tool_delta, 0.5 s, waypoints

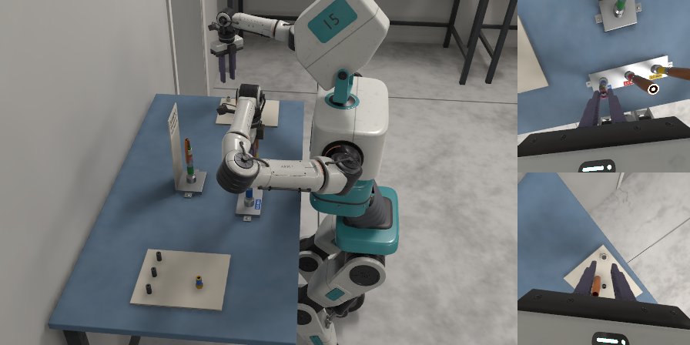R -117 1048 1953, 0 100 0, 79 0 61, 35. L -19 1005 1290, 0 100 0, 17 0 98, 20. Base. Camera 2008, 1 62 78, 100 -1 0

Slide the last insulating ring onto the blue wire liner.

R500500500 L500499520500500500490 B500500500
